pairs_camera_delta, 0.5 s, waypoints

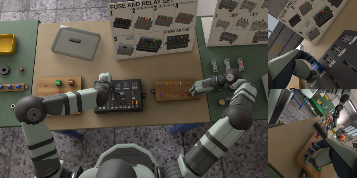R 309 20 1039, -7 32 95, -100 3 -8, 14, tips 13 26 104, 20 53 105, 5 53 105, -8 34 56. L -122 -26 1027, 0 29 96, 5 96 -29, 20, tips 12 -22 104, 20 -55 105, 6 -54 105, -8 -37 47. Base. Camera 1897, -1 -31 -95

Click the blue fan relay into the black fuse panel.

R: position x=-1 y=+0 z=+3 thumb thumb_x=+0 thumb_y=+0 thumb_z=+0 index index_x=+0 index_y=+0 index_z=+0 middle middle_x=+0 middle_y=+0 middle_z=+0 ring ring_x=+0 ring_y=+0 ring_z=-1 | L: position x=+0 y=+5 z=+10 rotation rx=-0.7 ry=+0.0 rz=+0.3 grip=-15 thumb thumb_x=+2 thumb_y=-24 thumb_z=-8 index index_x=-1 index_y=+11 index_z=-4 middle middle_x=-2 middle_y=+12 middle_z=-5 ring ring_x=+0 ring_y=+0 ring_z=+0 | base forward=+0 left=+0 turn_left=+0.0
